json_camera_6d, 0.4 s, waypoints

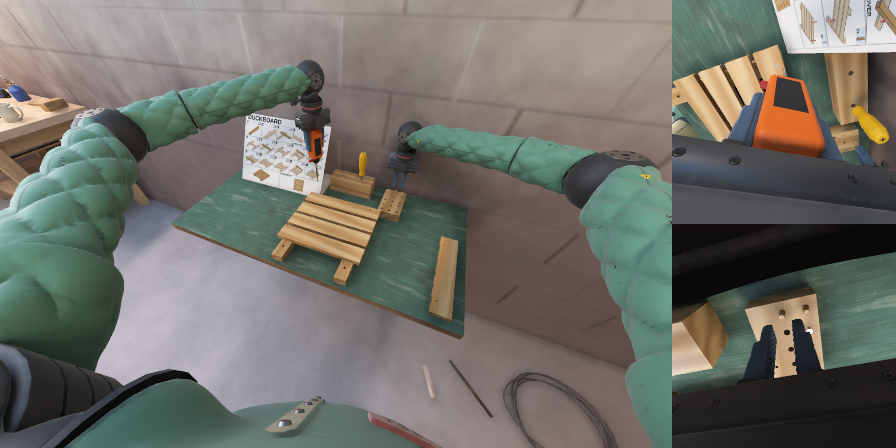R 261 -169 937, 0 70 71, 92 28 -27, 19. L -75 -282 806, 1 69 72, 80 -44 41, 42. Base. Head 11 45. Camera 647, 0 -69 -72
{"right": {"position": [0.261, -0.169, 0.937], "rotation": [0.388, -0.656, 0.648, 0.922, 0.278, -0.270], "gripper": 0.019}, "left": {"position": [-0.075, -0.282, 0.806], "rotation": [-0.597, -0.574, 0.561, 0.803, -0.436, 0.407], "gripper": 0.042}, "base": [0.000, 0.000, 0.000], "head": [0.184, 0.790]}

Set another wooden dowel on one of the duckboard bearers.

{"right": {"position": [0.260, -0.166, 0.944], "rotation": [0.388, -0.661, 0.643, 0.922, 0.281, -0.268], "gripper": 0.019}, "left": {"position": [-0.074, -0.283, 0.804], "rotation": [-0.597, -0.574, 0.560, 0.802, -0.437, 0.408], "gripper": 0.032}, "base": [0.000, 0.000, 0.000], "head": [0.183, 0.790]}
